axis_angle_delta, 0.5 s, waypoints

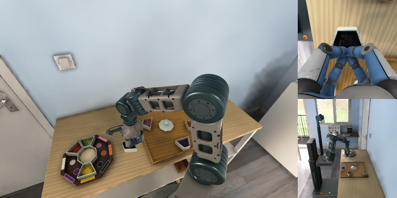R 406 79 111, 0 -1 -100, 77 -63 1, 2, tips 0 -10 156, 10 0 157, 0 11 156, -11 0 156. Base. Camera 19 134 723, 71 -26 -65, -34 -94 0

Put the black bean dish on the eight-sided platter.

position: -2.2 13.4 -0.8; rotation: 0.01 -0.01 -1.00 41.0; gripper: 0.0; thumb: 0.0 2.9 -2.2; index: -4.1 0.0 -3.7; middle: 0.0 -4.0 -3.5; ring: 4.2 0.0 -3.7
base: 0.0 0.0 0.0
